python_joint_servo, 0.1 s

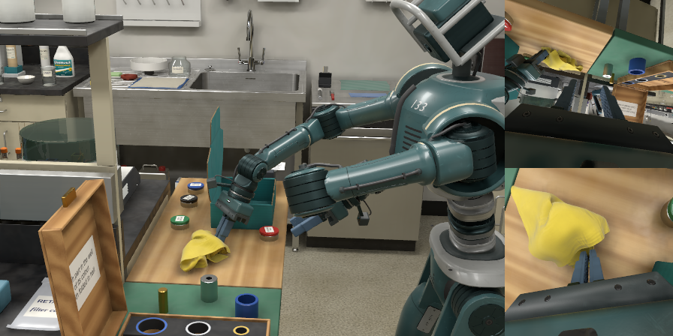R joints 65 34 -87 83 60 -51 23, 576 -118 17, 40 25 -88, 54 -84 0, 5. L joints 79 16 -112 134 20 -113 121, 371 49 142, 81 6 -58, -7 100 0, 45. Torso joints 472. Base. Camera 351 1433 760, 8 -94 -33, -100 -9 1
right.servo_j([1.137, 0.585, -1.514, 1.442, 1.041, -0.884, 0.399])
right.gripper.move(0.005)
left.servo_j([1.375, 0.272, -1.949, 2.341, 0.348, -1.969, 2.118])
left.gripper.move(0.045)
torso.move(0.472)
base.move(0.000, 0.000, 0.000)

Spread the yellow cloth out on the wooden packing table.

right.servo_j([1.222, 0.502, -1.517, 1.438, 1.063, -1.120, 0.513])
right.gripper.move(0.007)
left.servo_j([1.375, 0.272, -1.949, 2.343, 0.348, -1.970, 2.118])
